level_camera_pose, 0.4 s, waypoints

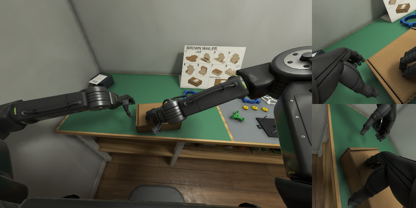R -13 443 276, 1 100 -1, -66 1 75, 81, tips 12 -10 103, 17 89 104, 3 90 105, -10 90 102, -24 87 86. L -125 407 343, 29 96 0, -4 1 -100, 71, tips 13 3 105, 18 -81 105, 3 -81 105, -11 -81 102, -23 -80 90. Base. Head 2 47. Camera 526, 0 73 68, 100 0 0
R497611319501600499434501575081t500500500i500500500m500500500r500500500l500500500 L469602336529596500496501400071t500500500i500500500m500500500r500500500l500500500 B500500500 E500500

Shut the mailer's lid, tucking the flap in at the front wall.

R497613318503600497433504574073m502489502l500501499 L469601335529596500496501400071r500501500
